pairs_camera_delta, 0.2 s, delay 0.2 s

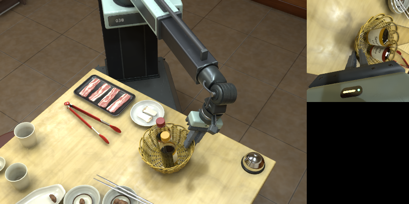R 128 147 1400, -35 67 65, -92 -12 -36, 12. Camera 1220, -2 -67 -74

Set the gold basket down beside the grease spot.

position x=+1 y=+23 z=+26 rotation rx=-0.2 ry=-1.5 rz=+1.3 grip=-12
